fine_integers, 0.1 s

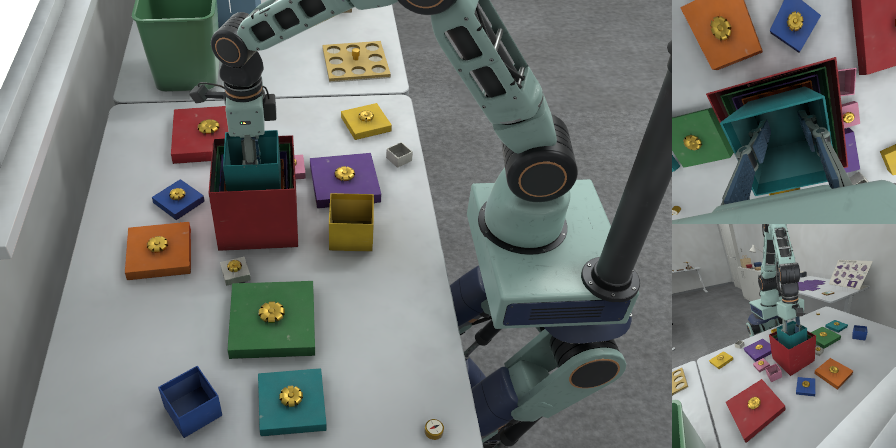R 494 -161 927, -1 0 -100, 2 -100 0, 51. Base. Camera 390 899 1857, -3 -70 -71, -100 5 0
49380,-16115,92729,-31403,-265,102,5065,0,0,0

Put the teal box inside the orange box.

49428,-16188,88865,-31405,-243,85,5271,7,-10,1
